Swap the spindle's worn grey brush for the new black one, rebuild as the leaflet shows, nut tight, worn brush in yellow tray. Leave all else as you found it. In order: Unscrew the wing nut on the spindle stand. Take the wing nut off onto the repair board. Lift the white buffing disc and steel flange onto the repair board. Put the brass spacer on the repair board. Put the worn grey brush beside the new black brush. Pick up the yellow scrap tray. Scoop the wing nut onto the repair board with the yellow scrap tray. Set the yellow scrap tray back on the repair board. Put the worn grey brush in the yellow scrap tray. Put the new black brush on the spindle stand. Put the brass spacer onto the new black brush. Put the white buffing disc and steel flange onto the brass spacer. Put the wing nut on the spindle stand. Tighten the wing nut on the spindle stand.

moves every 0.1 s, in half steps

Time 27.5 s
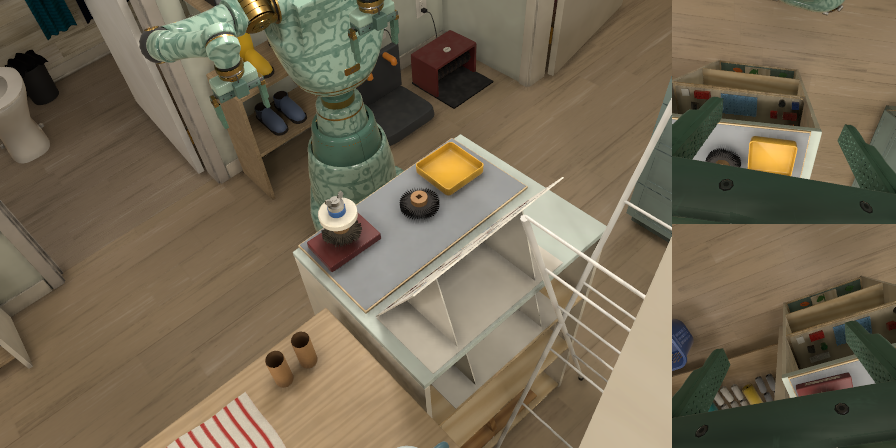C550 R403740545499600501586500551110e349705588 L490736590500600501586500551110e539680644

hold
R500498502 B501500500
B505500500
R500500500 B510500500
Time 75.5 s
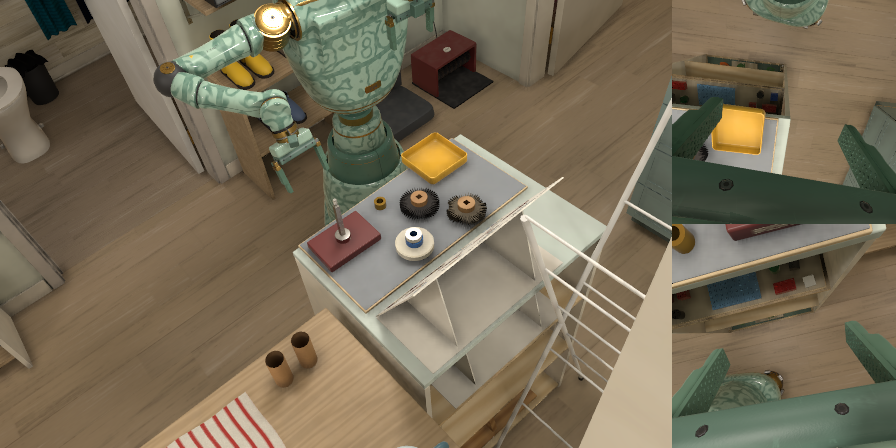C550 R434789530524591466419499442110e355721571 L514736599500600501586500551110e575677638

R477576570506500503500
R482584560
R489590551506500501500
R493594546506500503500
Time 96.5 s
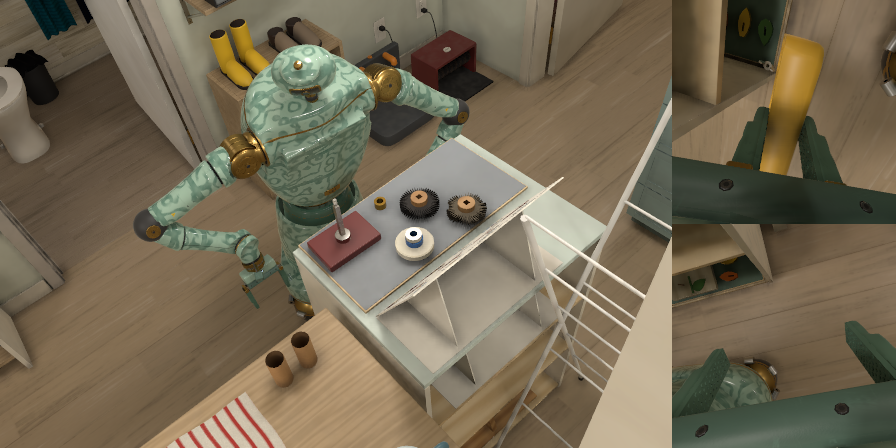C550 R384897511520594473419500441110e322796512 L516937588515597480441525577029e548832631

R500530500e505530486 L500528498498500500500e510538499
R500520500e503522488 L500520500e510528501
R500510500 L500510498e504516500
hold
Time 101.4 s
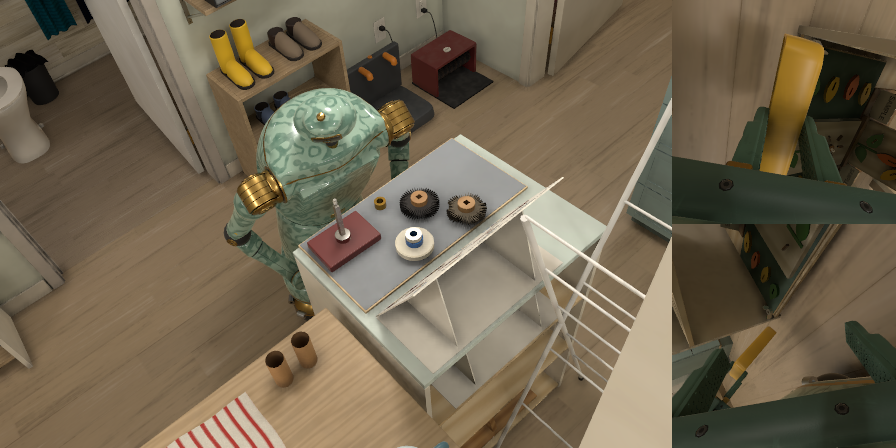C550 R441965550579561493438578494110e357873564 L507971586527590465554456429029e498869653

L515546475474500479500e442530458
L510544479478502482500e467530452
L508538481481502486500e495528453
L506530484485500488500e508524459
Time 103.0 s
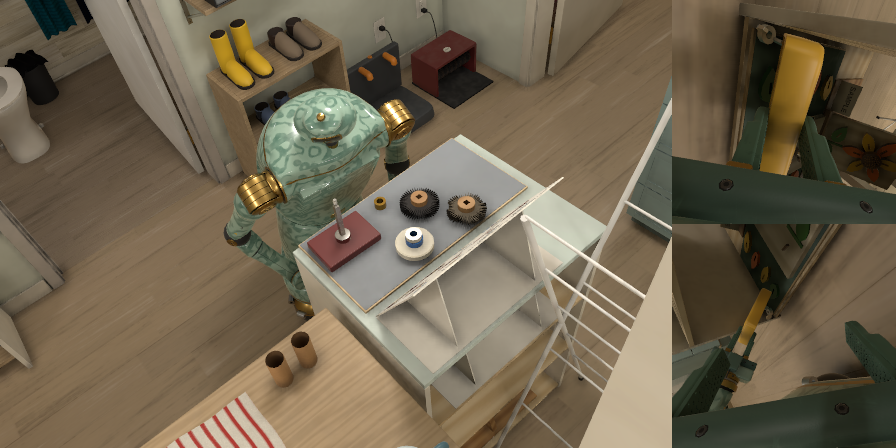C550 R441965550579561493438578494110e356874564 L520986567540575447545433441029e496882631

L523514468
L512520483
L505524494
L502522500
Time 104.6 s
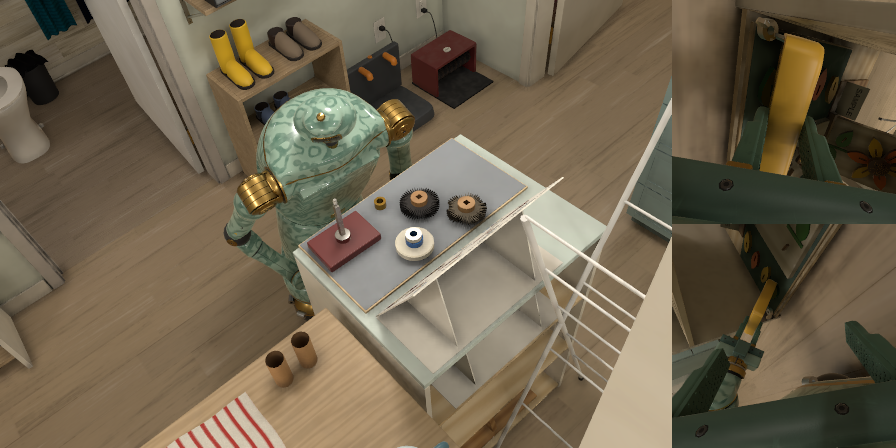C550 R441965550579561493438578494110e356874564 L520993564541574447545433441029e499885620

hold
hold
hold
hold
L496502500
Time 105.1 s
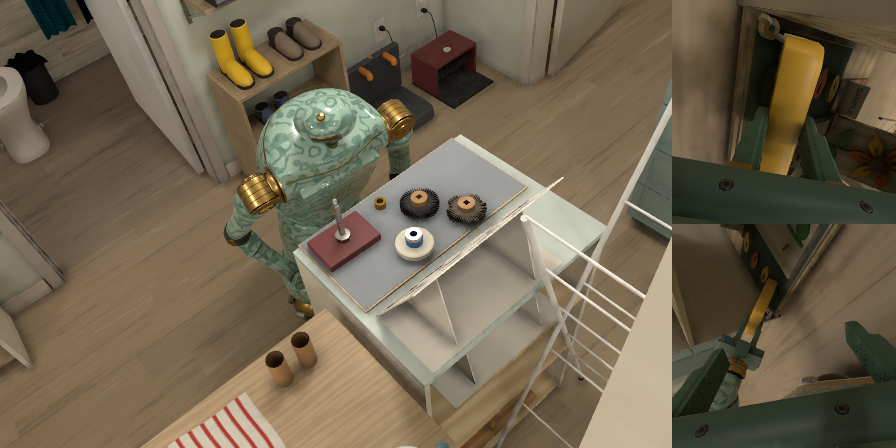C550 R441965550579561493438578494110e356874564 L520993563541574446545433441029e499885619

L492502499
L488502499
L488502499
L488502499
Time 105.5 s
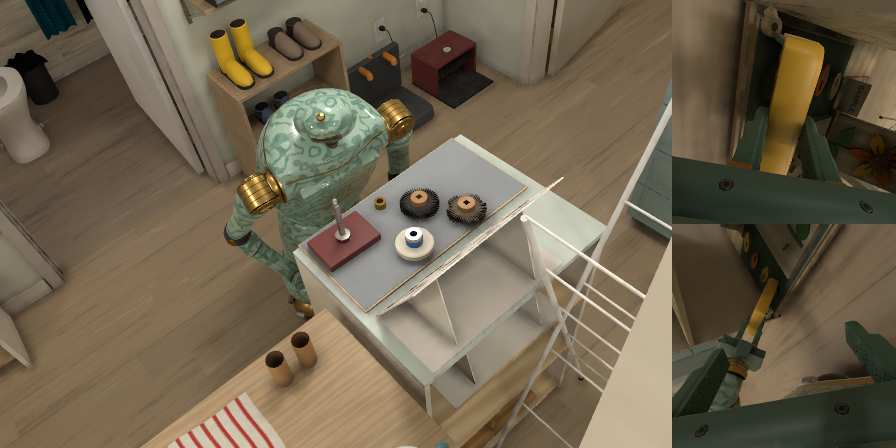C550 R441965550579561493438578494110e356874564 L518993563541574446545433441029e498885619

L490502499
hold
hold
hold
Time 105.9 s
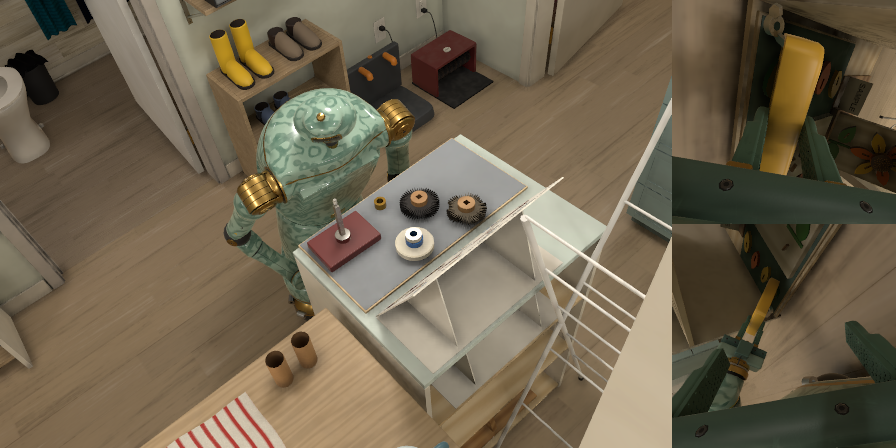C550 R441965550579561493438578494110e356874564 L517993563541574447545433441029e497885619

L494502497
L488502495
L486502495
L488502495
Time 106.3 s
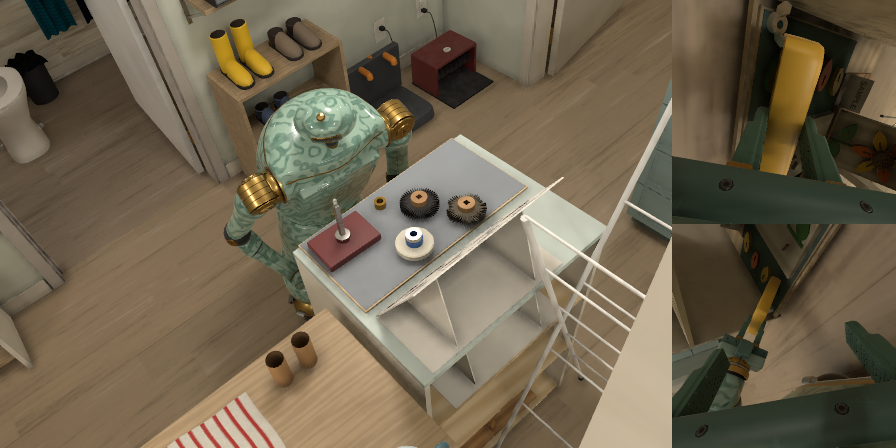C550 R441965550579561493438578494110e356874564 L515993562541574447545433441029e496885618

L488502495
L488502495
L492502497
hold
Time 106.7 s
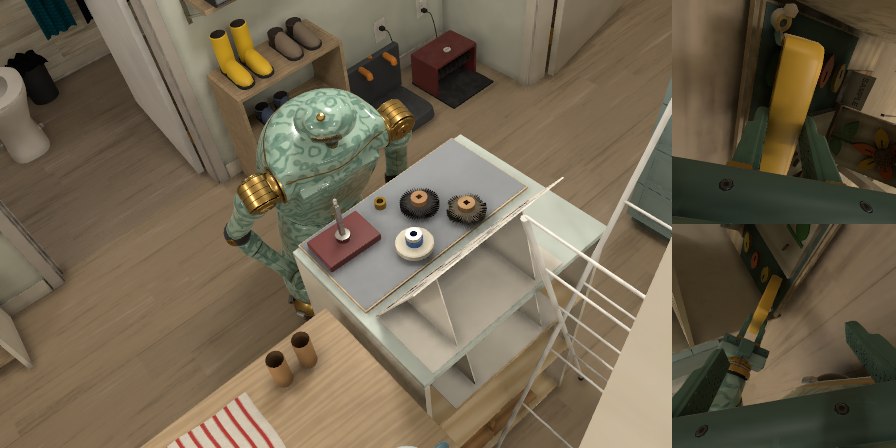C550 R441965550579561493438578494110e356874564 L513993561541574447545433441029e495885617

hold
L504502502
L508502505
L510502505
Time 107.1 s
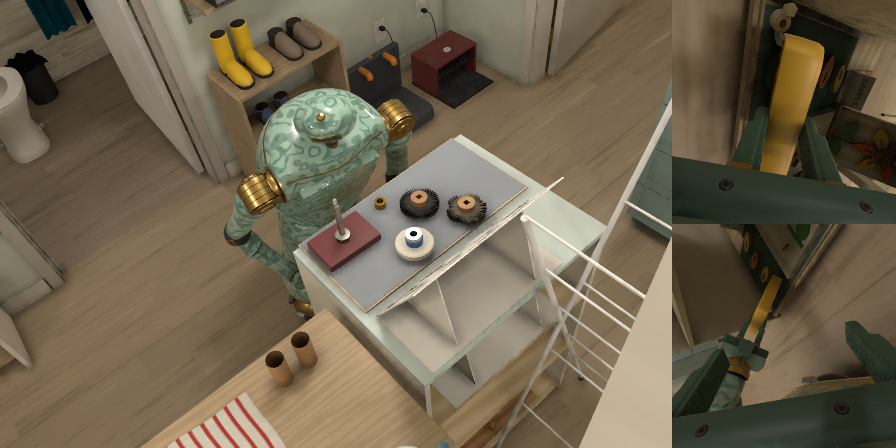C550 R441965550579561493438578494110e356874564 L514993562540574446545433441029e495885618

L510502505
L512500505
L514500503
L518500498
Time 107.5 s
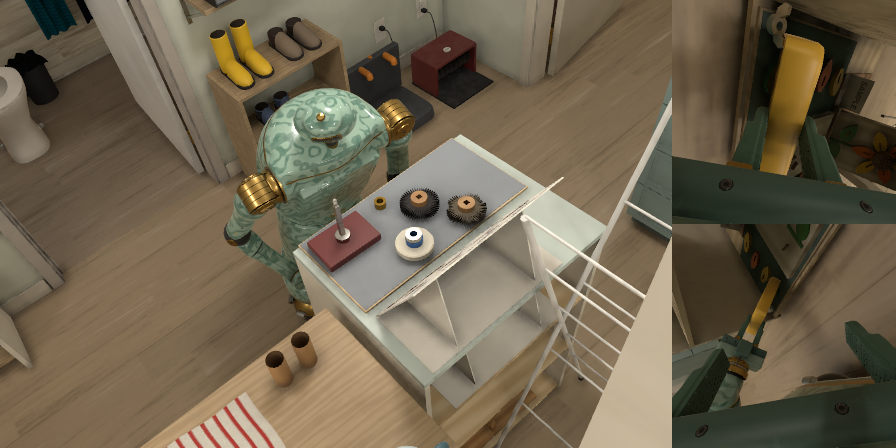C550 R441965550579561493438578494110e356874564 L516993562540574447545433441029e497885619

L521502496
L520502500
L519502508
L519502510
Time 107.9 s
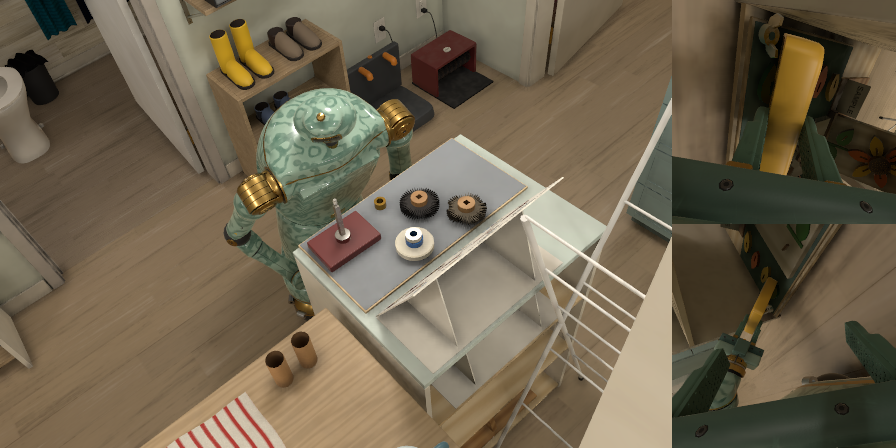C550 R441965550579561493438578494110e356874564 L520993563540574446545433441029e499885619

L519502512500500502500
L519502512
L517502512
L511502507
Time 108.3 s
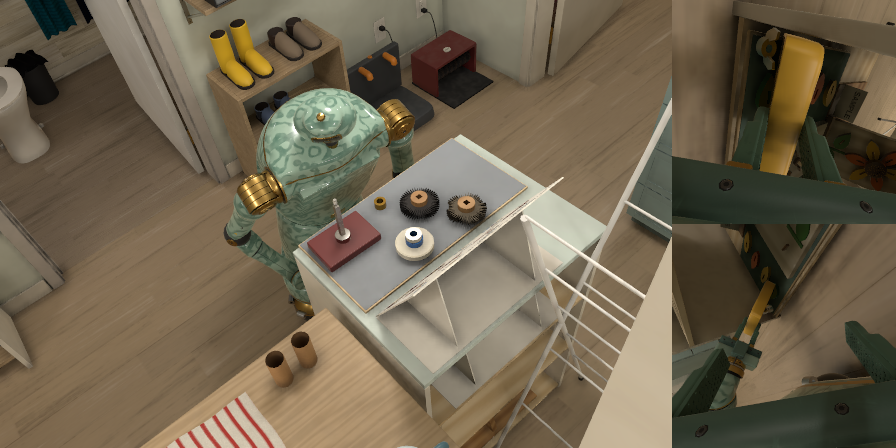C550 R441965550579561493438578494110e356874564 L524993565540574446545433441029e502885620

hold
hold
hold
L498500496502494500500
L497500490502488500500
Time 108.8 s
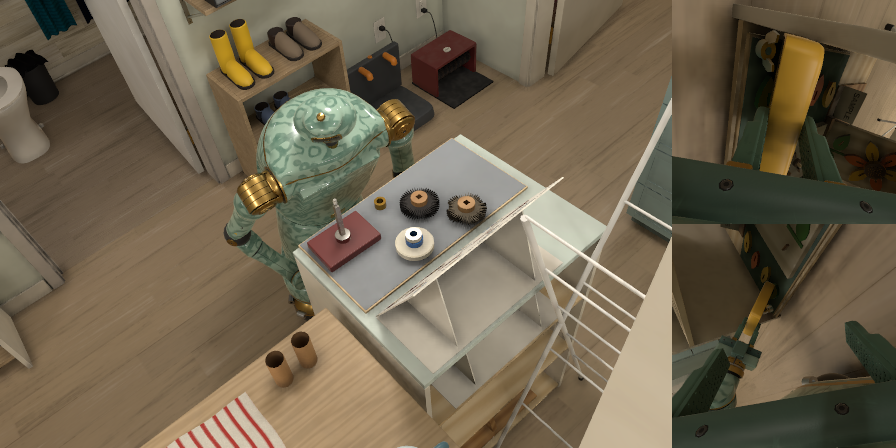C550 R441965550579561493438578494110e356874564 L524993565540574446546433442029e502885620

L495500485500486500500
L495500485500484502500
L495500485500484502500
L493500485500484500500
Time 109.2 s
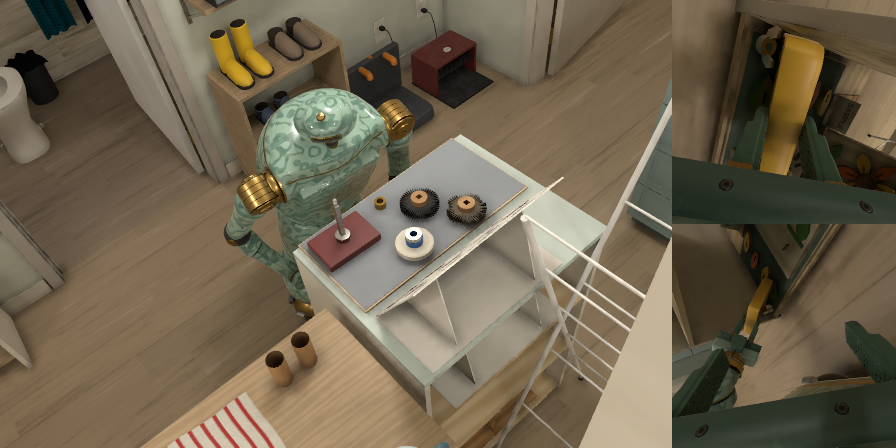C550 R441965550579561493438578494110e356874564 L523993562546574452553433447029e497885617

L495500487500486500500
L495500491500488500500
L494500499
L496500504
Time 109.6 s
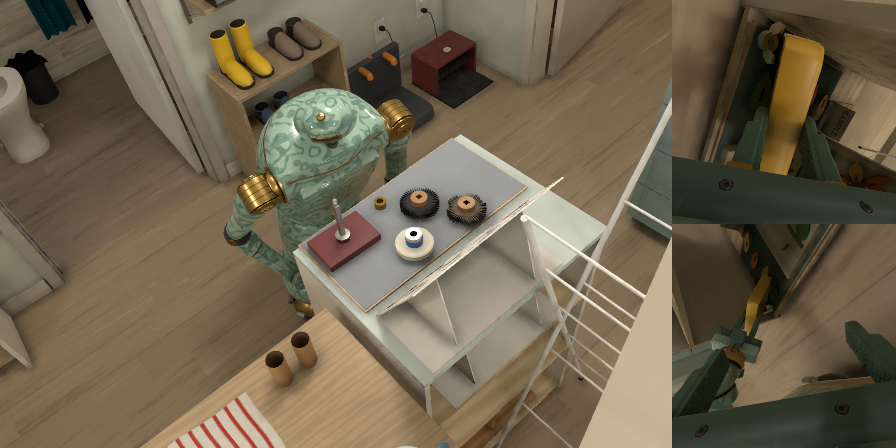C550 R441965550579561493438578494110e356874564 L522993560550574455557433452029e494886613

L495500508
L493502509
L491502509
L491502507
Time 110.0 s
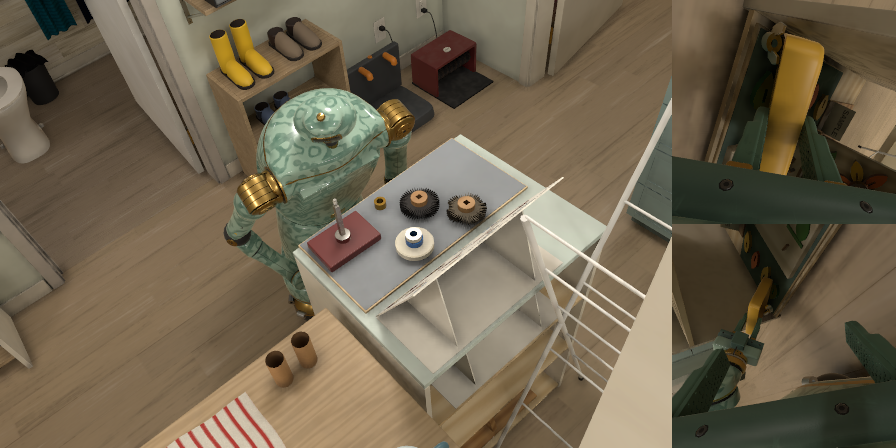C550 R441965550579561493438578494110e356873564 L521993562550574455556432452029e494886614

L489502505
L489502505
L489502505
L492502503
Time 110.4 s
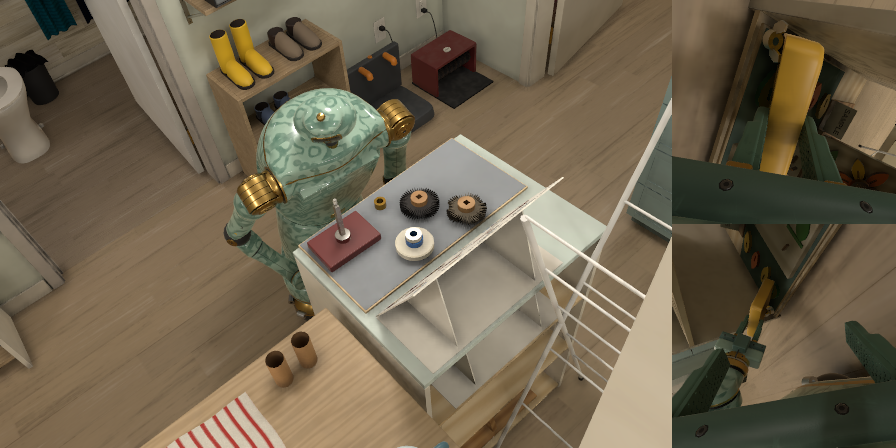C550 R441965550579561493438578494110e356874564 L519993563551574455556432452029e493886615

L494502501
hold
hold
hold
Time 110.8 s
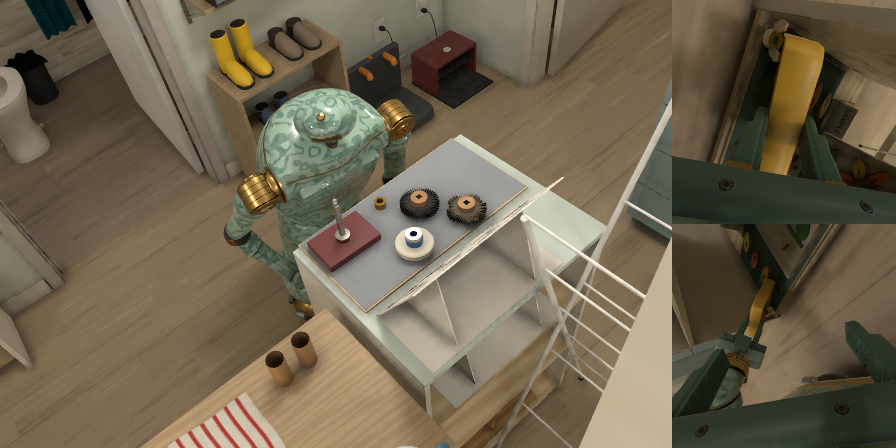C550 R441965550579561493438578494110e356874564 L518993563551574455556432452029e492885615

L504500496502500502500
L511500493
L513500495
L512502503
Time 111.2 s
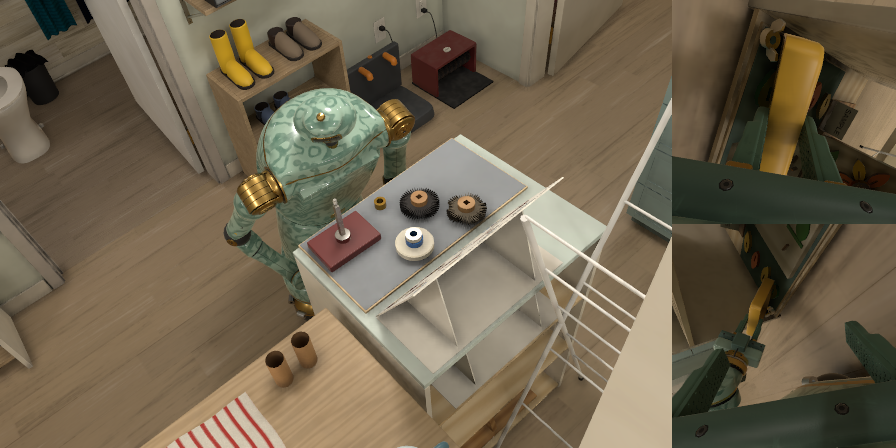C550 R441965550579561493438578494110e356874564 L519993562550574455556433452029e493886615

L509502507
L507502507
L503502508
L499502508
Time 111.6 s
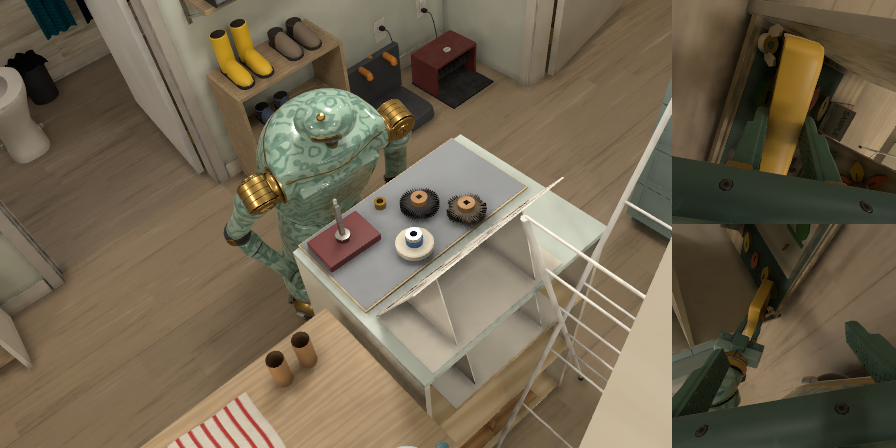C550 R441965550579561493438578494110e356874564 L521993563550574455556433452029e494885616

L497502508
L495502508
L493502507
L493502505
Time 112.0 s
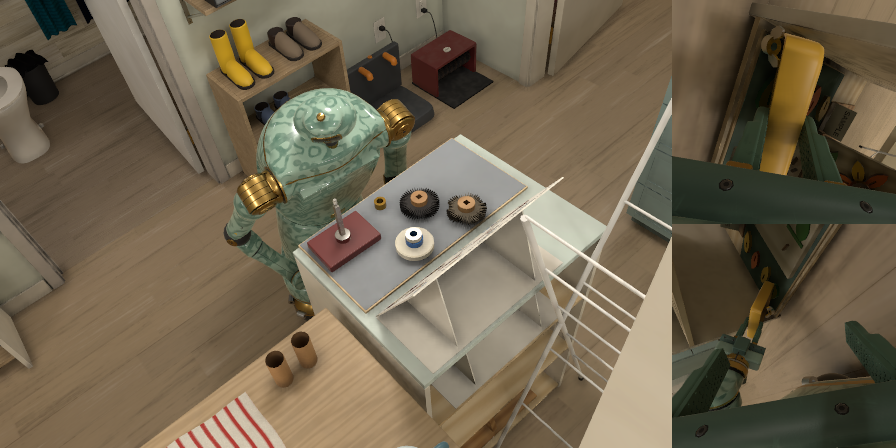C550 R441965550579561493438578494110e356874564 L520993565550574455556433452029e493885617

hold
hold
hold
L502500504502506502500
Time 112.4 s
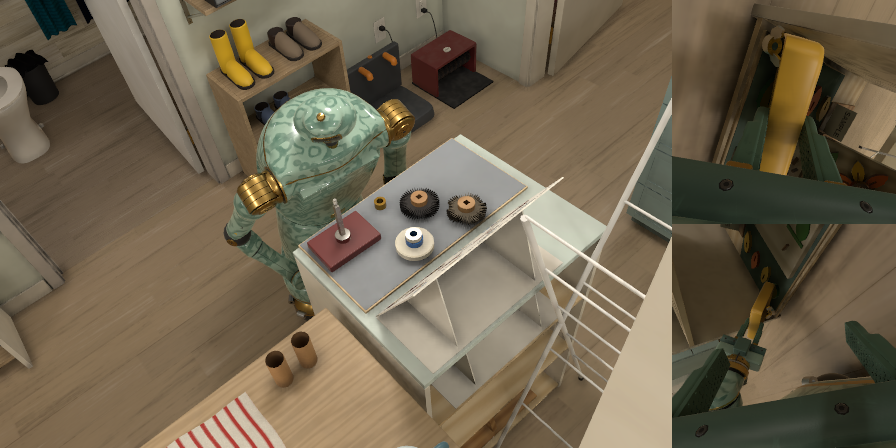C550 R441965550579561493438578494110e356874564 L519993565550574455556433452029e493885617

L501500506502512502500
L503500508500514502500
L503500506500512500500
L501500506500508500500
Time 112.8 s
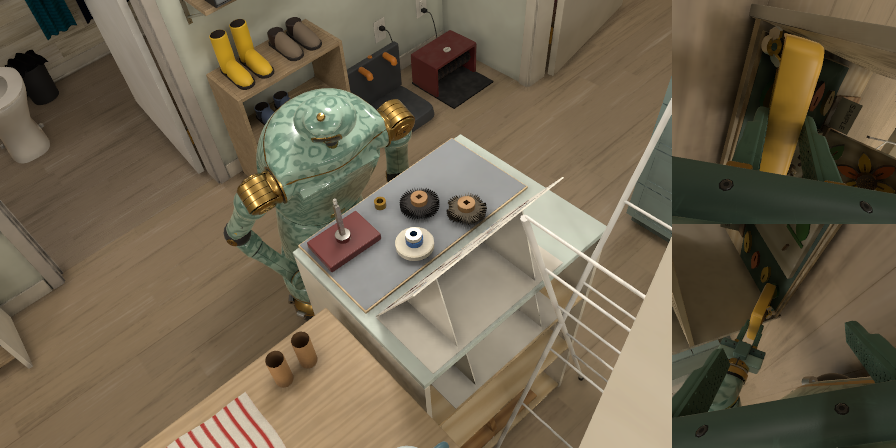C550 R441965550579561493438578494110e356874564 L520993566546574451552433447029e496885620

L498500504
L496500504
L496500504
L496500504
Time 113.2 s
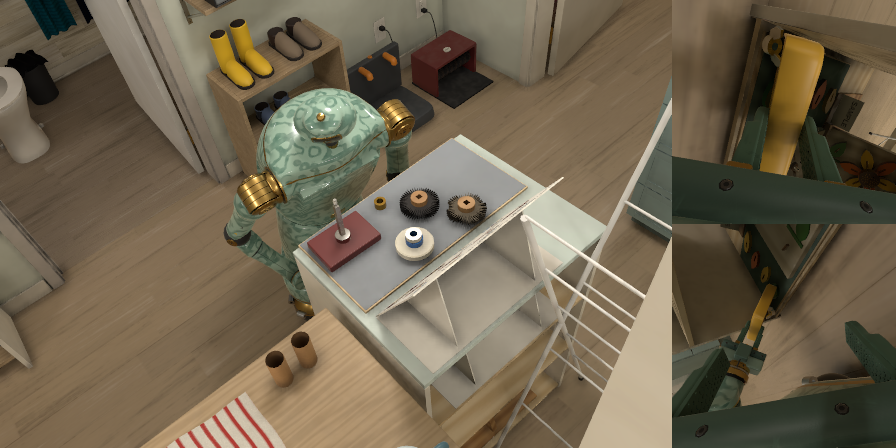C550 R441965550579561493438578494110e356874564 L519993567545574450551433446029e496885621

L498500504
hold
L500500502502500500500
hold
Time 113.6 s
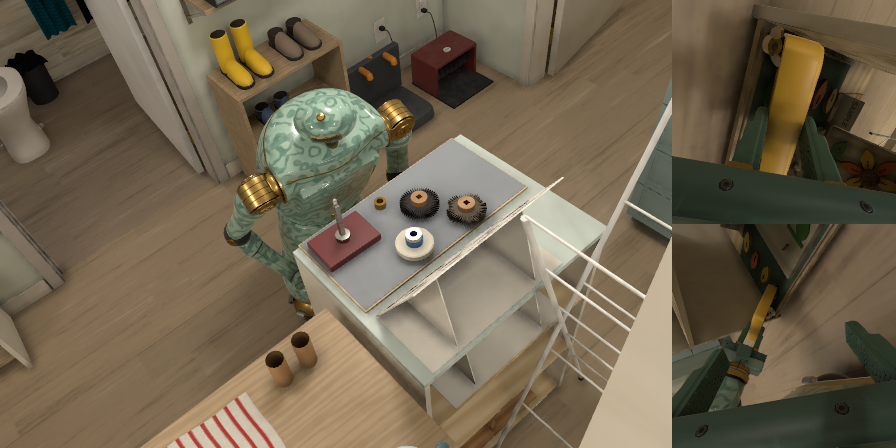C550 R441965550579561493438578494110e356874564 L519993567545574450551433446029e496885621

hold
hold
R517494494502496502500 L503496494
R538490486504494504500 L505490488
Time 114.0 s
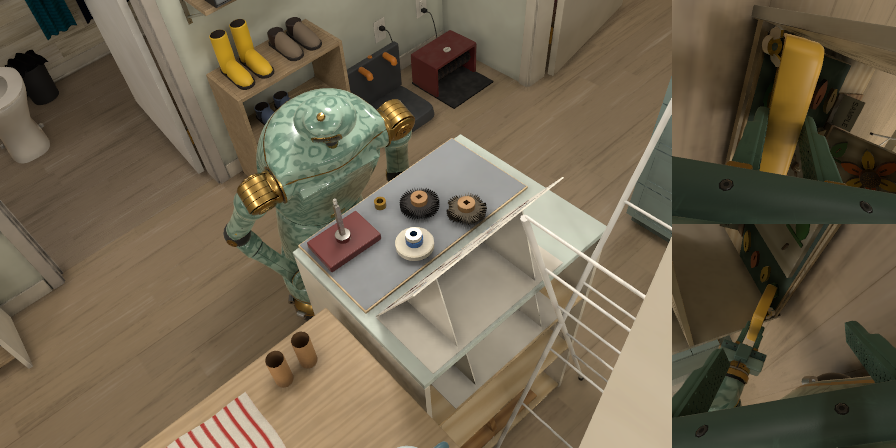C550 R442965550578562494438578493110e356874561 L519993567545575451551433446029e496885621

R559488474505490507500 L503482488500504500500e490494521
R568492467507486507500 L501474494500508500500
R557512456510482501500 L498466504500514498500
R544530448511480491500 L493460513500516496500
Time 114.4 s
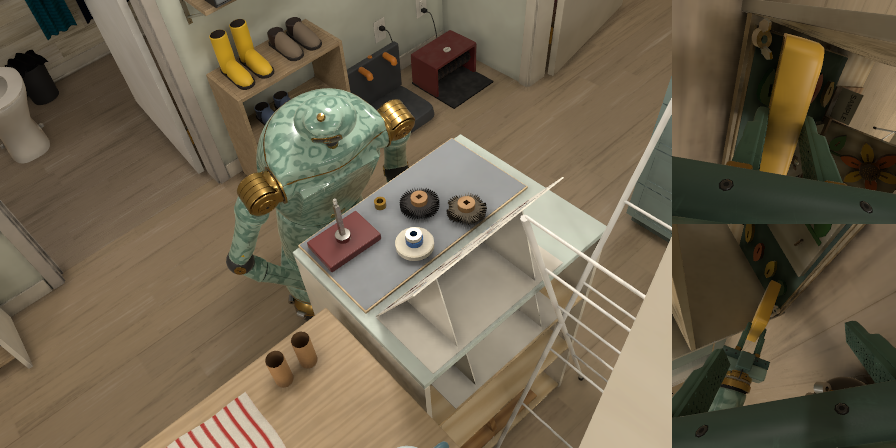C550 R455965543577564504436577491110e361879535 L519988566542575449548434442029e494883628

R533532455509484487500 L477464532498512498500
R521524470507490491500 L463470546500504500500
R509512487504494496500 L458470552504500502500
R503504494 L463466546508500505500
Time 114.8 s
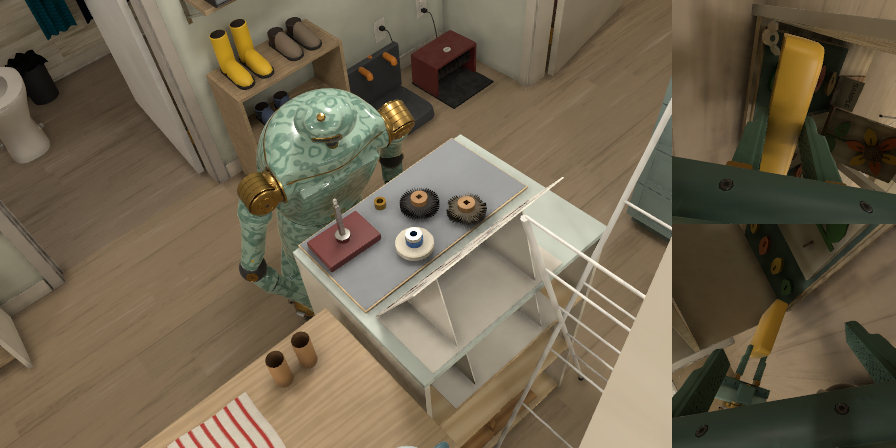C550 R460970536580558514443581491110e371882531 L513981575539576449546435439029e489877640

L479464532511500509500
L494464516515500512500
L499464508517500512500e529482533
L497460508521500514500
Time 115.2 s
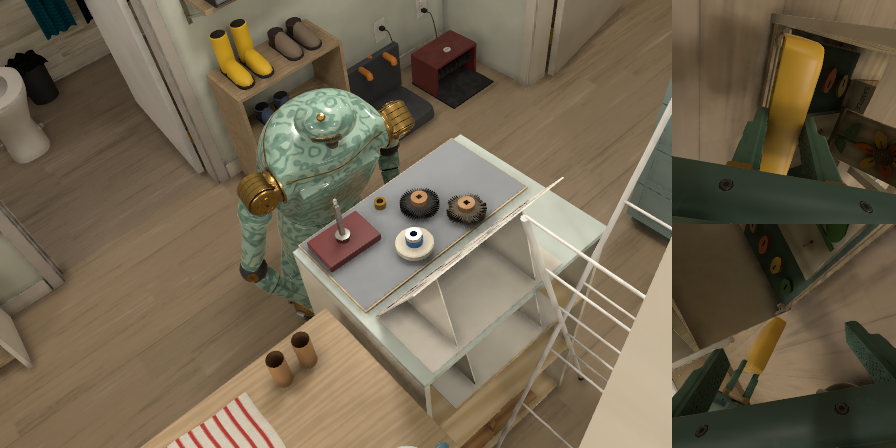C550 R460970536580558514443581491110e371882531 L510973580533584457551446433029e489872649

L497452512524500519500
L495456514524500519500
L495466510519502514500
L498480504516530500500
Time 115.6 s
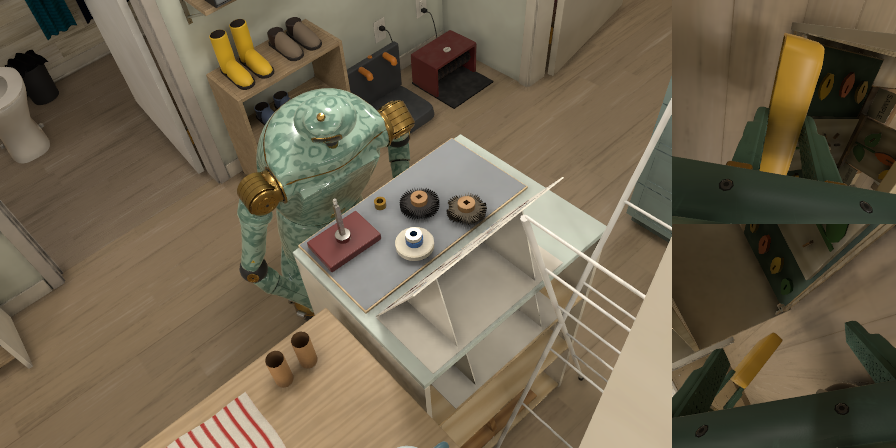C550 R460970536580558514443581491110e371882531 L509965582522593472556464425029e500868654

L500492502520568482500
L502500502523592472500
L502500500521598470500
L502500500521598472500
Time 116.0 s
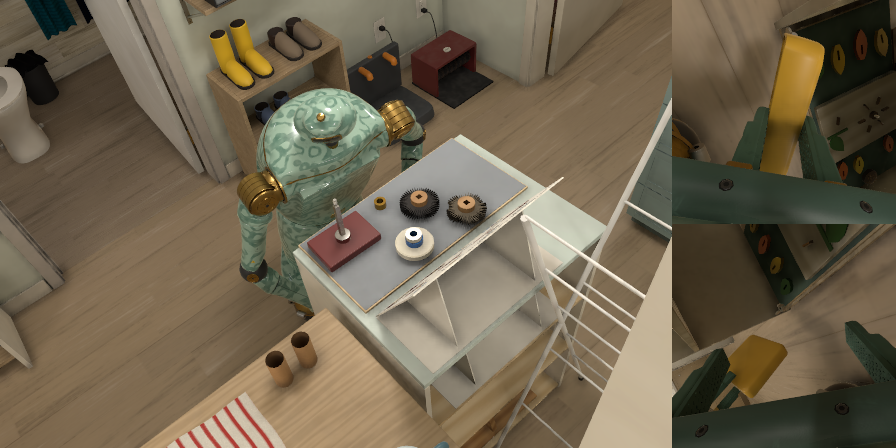C550 R460970536580558514442581491110e371882531 L509964582521594473497473404029e514868652

L500500500523598472500
L500500500523598472500
L500498500521600470500
L500498500521600470500
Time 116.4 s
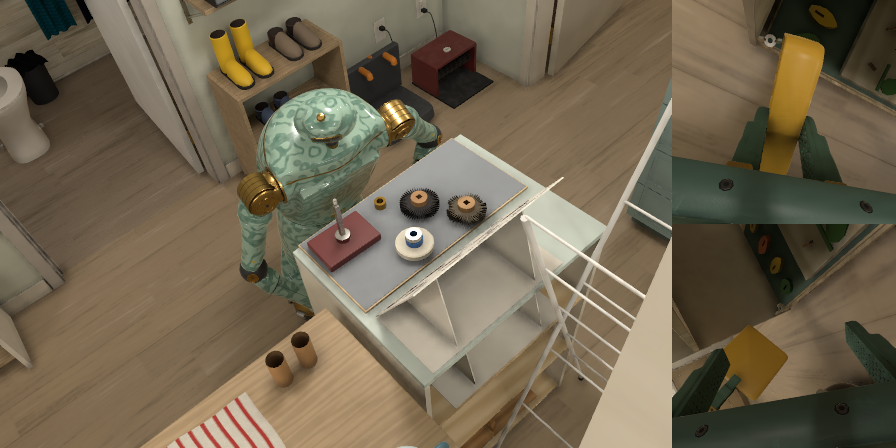C550 R460970536580558514442581491110e371882531 L509964582521594473429496430029e527867645

L500498500521598470500
L500500500523598472500
L500500500523598472500
L500500500523598472500
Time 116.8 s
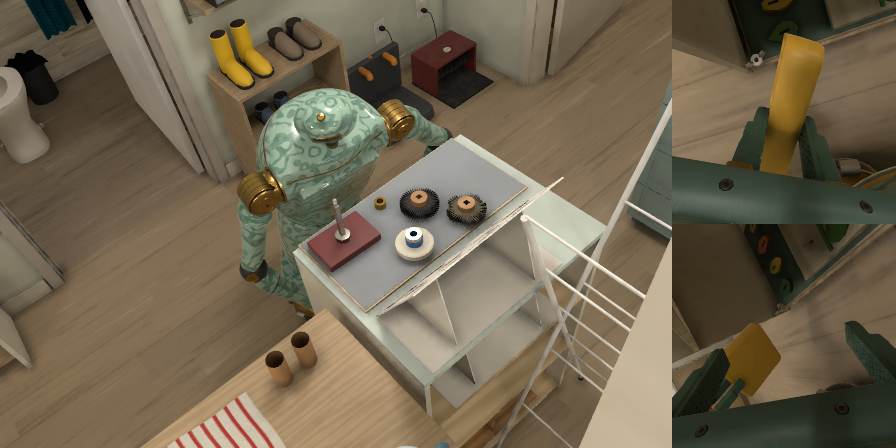C550 R460970536580558514442581491110e371882531 L509964582521594473402521497029e536867638

L500498500521598470500
L500498500521600470500
L500500500523598472500
L504514496516570480500
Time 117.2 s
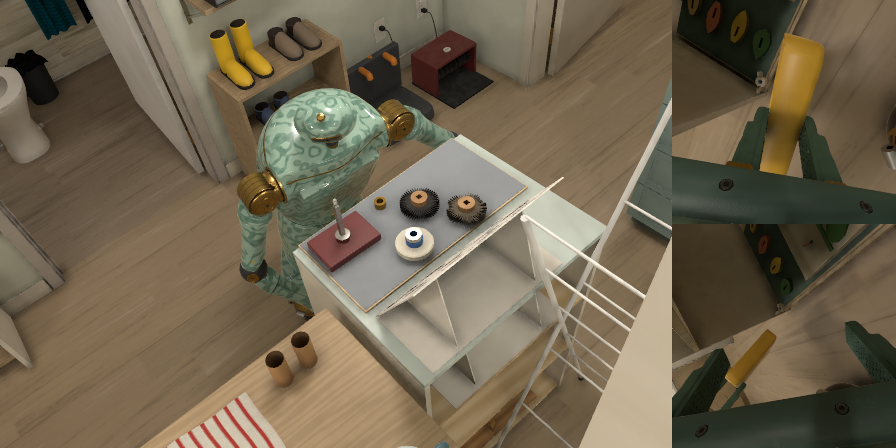C550 R460970536580558514442581491110e371882531 L509964582521594473433534566029e542866631

L509536493507530491500
L511560487
L515576488
L518582486
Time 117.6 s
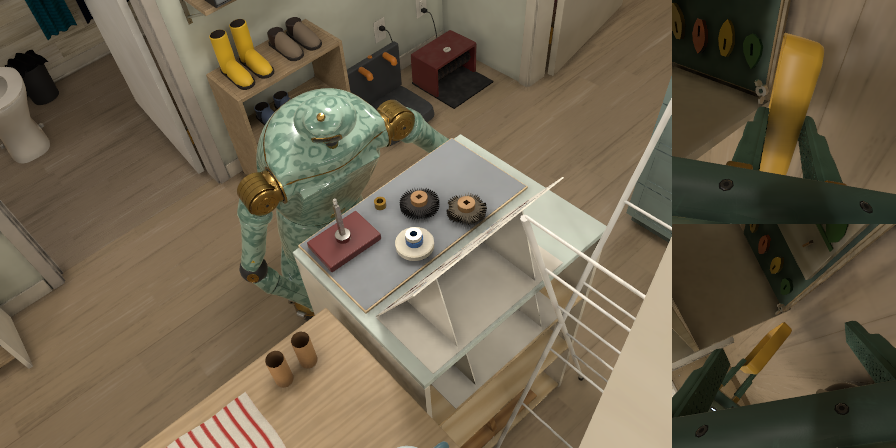C550 R460970536580558514442581491110e371882531 L511976580521594472444535575029e539871624

L520582486
L515570488
L511554491
L506530497
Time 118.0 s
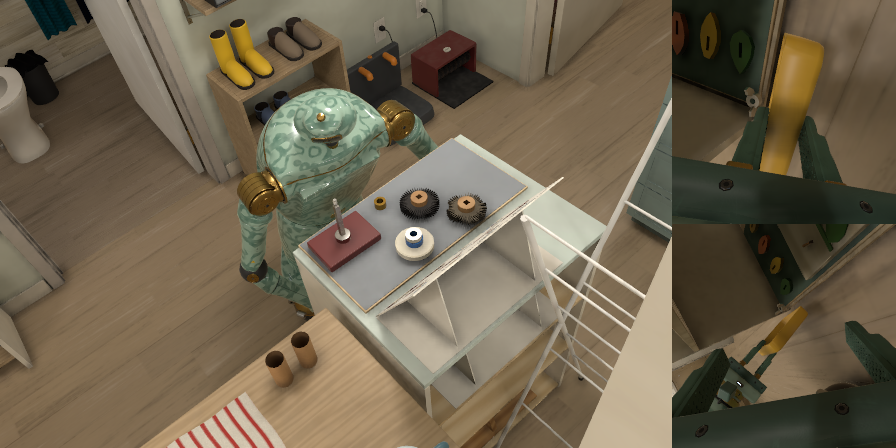C550 R460970536580558514442581491110e371882531 L515992577521594472443535575029e531877616

L502510500
hold
hold
L504502498
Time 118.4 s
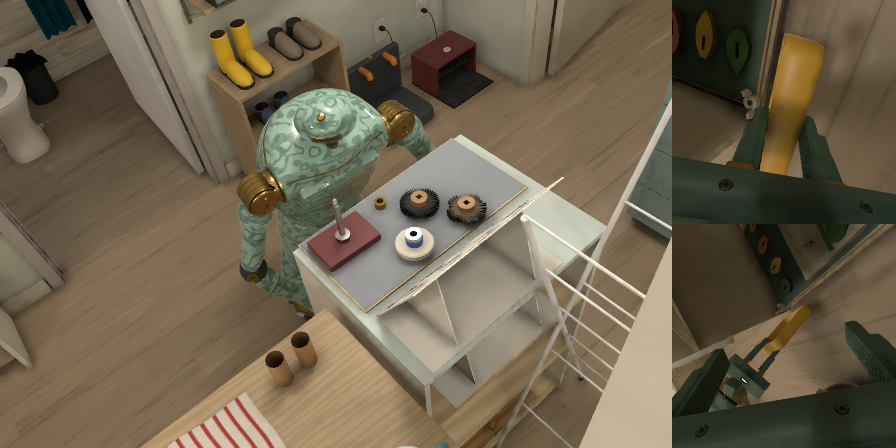C550 R460970536580558514443581491110e371882531 L515993577521594473443535575029e530878615

L508506497
L509508495
L509508493
L509504491
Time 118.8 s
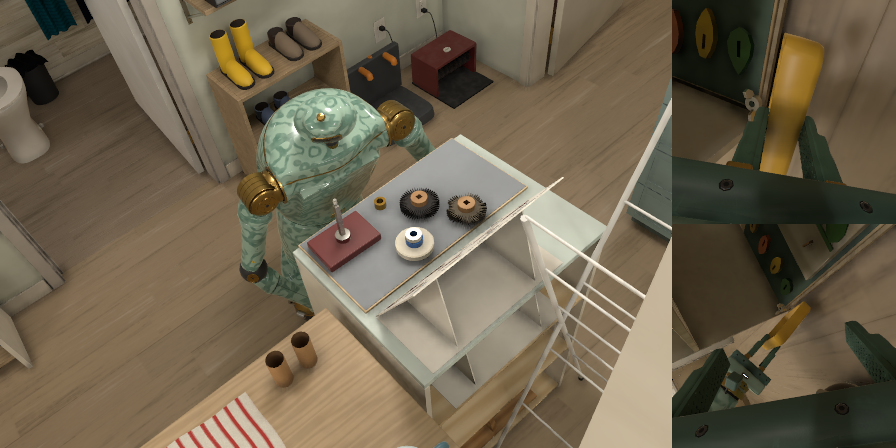C550 R460970536580558514442581491110e371882531 L517995576521594473443535575029e530879614

L509500493
L506500497
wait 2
L500498500
hold
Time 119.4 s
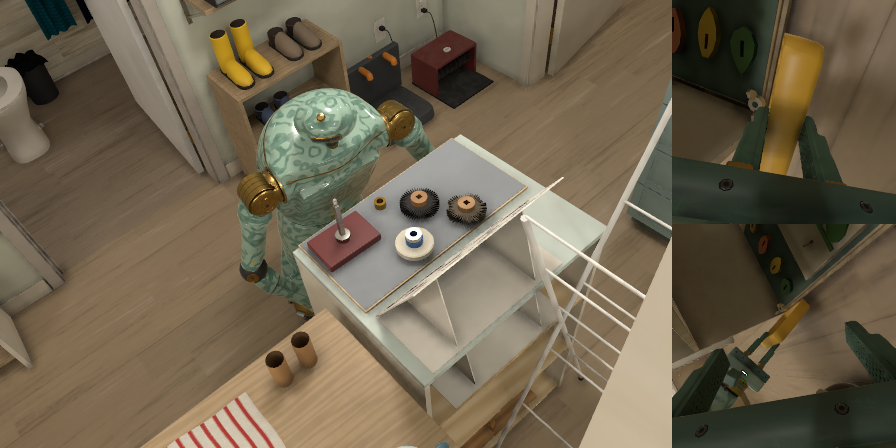C550 R460970536580558514443581491110e371882531 L518995575521594473443535575029e530879613

L500500498496500498500
L502502496492500495500
L502504498492500495500
L500502498492500495500
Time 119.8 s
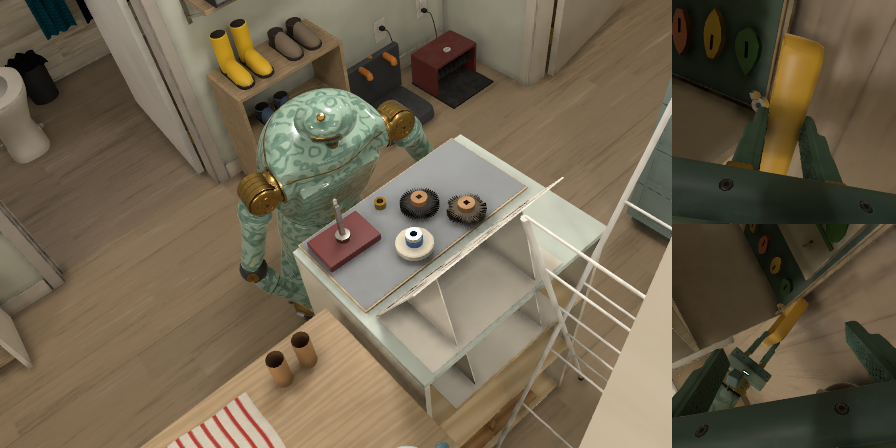C550 R460970536580558514443581491110e371882531 L519996575523592469444539574029e528879613

hold
L500500500
hold
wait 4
L502498498
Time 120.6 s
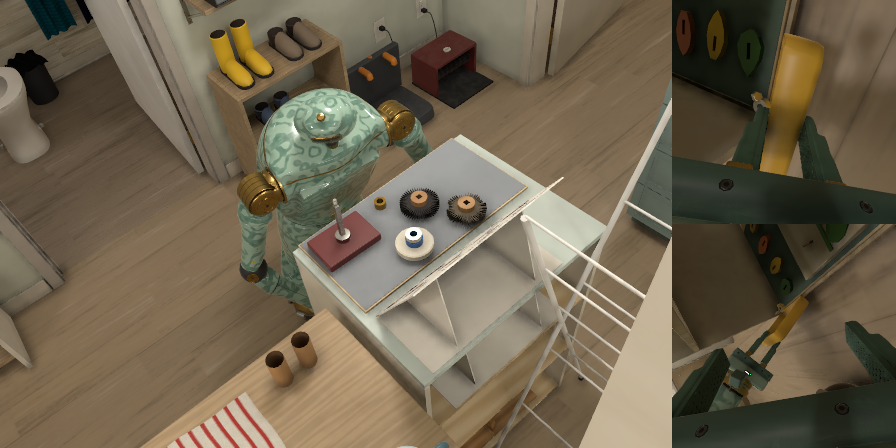C550 R460970536580558514443581491110e371882531 L518996575525591467445541573029e527880613

hold
hold
hold
L500496500
L500494500
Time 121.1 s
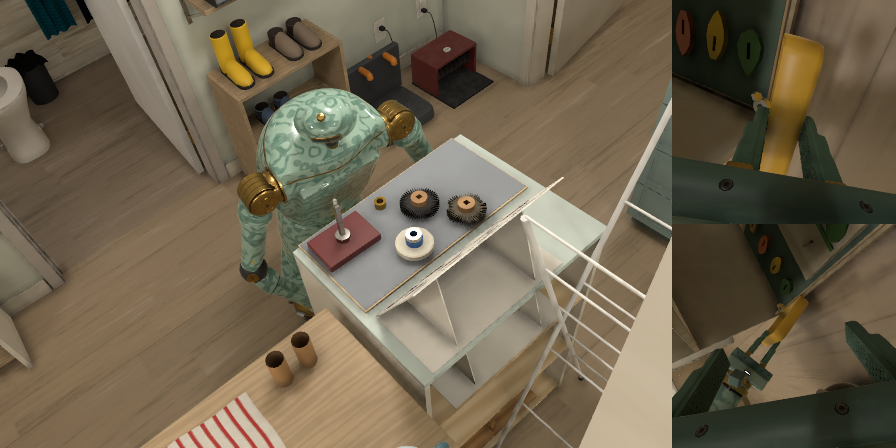C550 R460970536580558514443581491110e371882531 L519996574524591468445540573029e527880613

L500492500
L500492498
hold
hold
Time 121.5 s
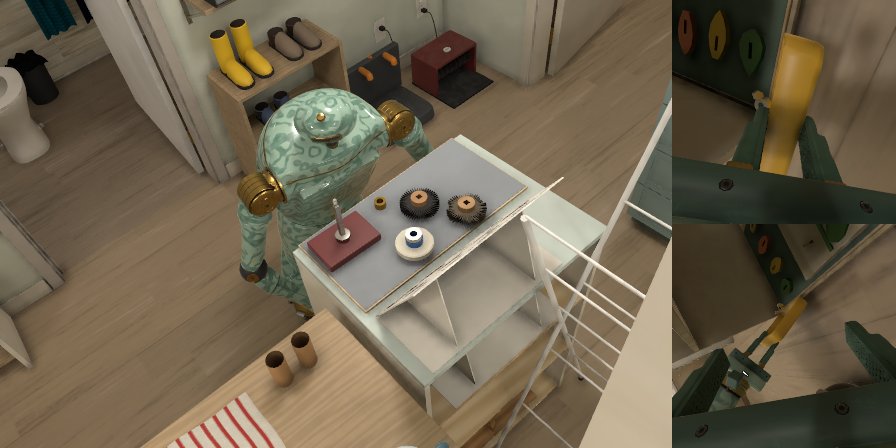C550 R460970536580558514443581491110e371882531 L519995574524592468445540573029e528879614

hold
L498498498
L494498497
L492498495
